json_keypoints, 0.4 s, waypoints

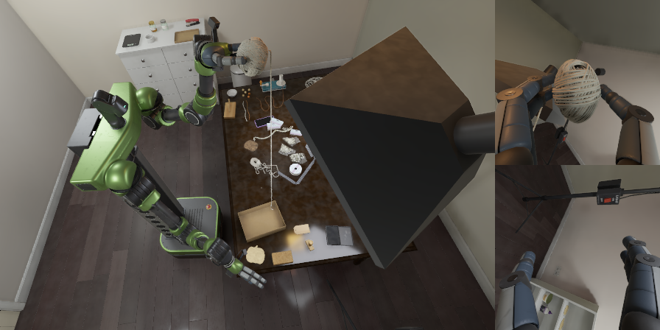R 583 -568 264, 76 -51 -41, 38 -17 91, 126, tips 0 -75 146, 12 74 147, -12 74 147. L 626 -187 1091, 81 -54 23, -58 -75 30, 60, tips 0 39 146, 12 -40 146, -12 -38 146. Camera 644 -726 1443, -7 55 -83, 100 0 -8
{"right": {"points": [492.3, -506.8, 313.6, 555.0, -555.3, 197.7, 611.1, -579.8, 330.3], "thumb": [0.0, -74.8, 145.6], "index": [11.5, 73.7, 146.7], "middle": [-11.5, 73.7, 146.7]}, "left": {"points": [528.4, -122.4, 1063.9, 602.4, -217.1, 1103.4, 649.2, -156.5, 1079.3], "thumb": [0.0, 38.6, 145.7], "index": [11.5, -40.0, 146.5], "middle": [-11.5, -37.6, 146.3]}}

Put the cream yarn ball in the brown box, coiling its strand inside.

{"right": {"points": [492.2, -506.8, 313.6, 554.9, -555.4, 197.6, 611.1, -579.9, 330.3], "index": [11.5, 73.6, 146.8], "middle": [-11.5, 73.6, 146.8]}, "left": {"points": [489.4, -123.8, 984.2, 569.5, -218.2, 996.6, 605.7, -167.4, 976.4], "thumb": [0.0, 35.1, 145.5], "index": [11.5, -36.1, 146.8], "middle": [-11.5, -36.5, 146.6]}}
